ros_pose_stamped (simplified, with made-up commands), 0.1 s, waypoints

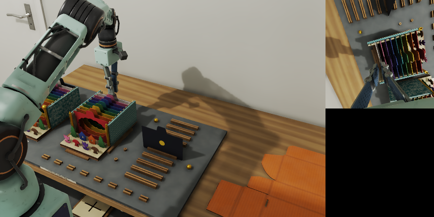R 661 182 961, 0 0 -100, -100 1 0, 12. Base. Camera -228 -503 1620, 73 38 -56, 46 -89 0
pose: {position: {x: 0.6614, y: 0.1817, z: 0.9612}, orientation: {x: 0.704, y: -0.710, z: 0.001, w: 0.000}}
gripper: {position: 0.0120}
base: {forward: 0.0000, left: 0.0000, turn_left: 0.000}

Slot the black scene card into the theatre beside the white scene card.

pose: {position: {x: 0.6572, y: 0.1682, z: 1.0012}, orientation: {x: 0.704, y: -0.710, z: 0.001, w: -0.002}}
gripper: {position: 0.0260}
base: {forward: 0.0004, left: 0.0001, turn_left: 0.000}
